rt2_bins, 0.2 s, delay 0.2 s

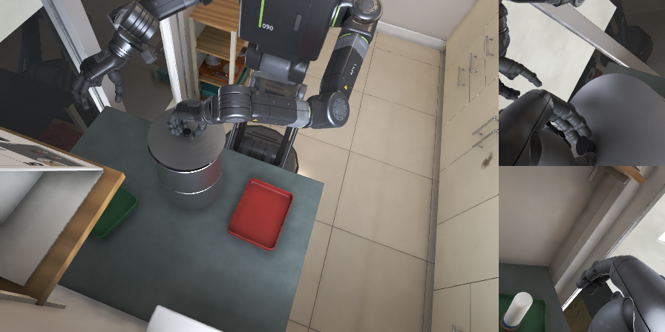R 525 -359 372, 31 -8 -95, 74 -61 29, 66, tips 15 6 124, 24 87 126, 6 87 125, -10 40 66, -22 39 60. L 503 -127 330, 23 -18 -96, 37 92 -9, 17, tips 15 -32 124, 21 -64 125, 4 -64 125, -12 -60 122, -28 -62 109. Base. Camera 925 129 1028, -48 -8 -87, -33 94 9

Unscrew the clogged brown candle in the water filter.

0 123 142 127 131 132 127 80 128 128 128 128 128 128 128 128 128 128 128 128 128 128 128 123 164 129 128 128 137 249 128 125 126 127 129 127 129 128 127 128 128 128 128 128 128 128 128 128
